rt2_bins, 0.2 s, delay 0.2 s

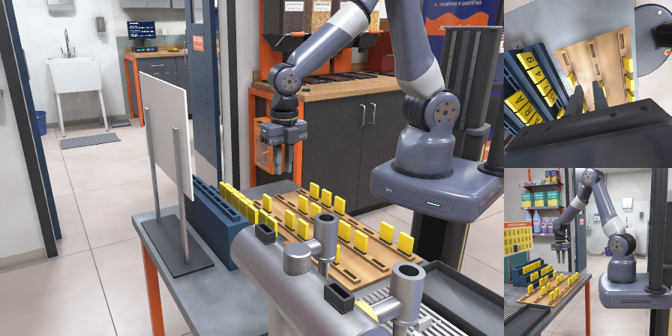R 407 -209 926, 1 0 -100, -97 26 -1, 20. Base. Camera 1112 414 1281, -65 -68 -35, -72 69 -1

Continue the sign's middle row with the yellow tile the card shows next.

0 103 136 118 128 128 128 209 128 128 128
